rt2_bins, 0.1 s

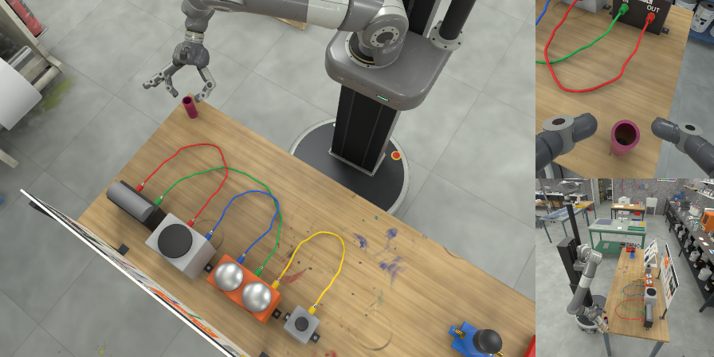R 355 -482 116, 74 19 -64, 30 -95 7, 56, tips 0 -41 164, 30 125 157, 0 38 166, -30 125 156. Base. Camera 827 229 1297, -29 -26 -92, -54 84 -7

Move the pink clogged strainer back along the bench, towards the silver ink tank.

0 130 127 120 128 128 128 161 128 128 128 128 128 128 128 128 128 128 128 128 128 128 128
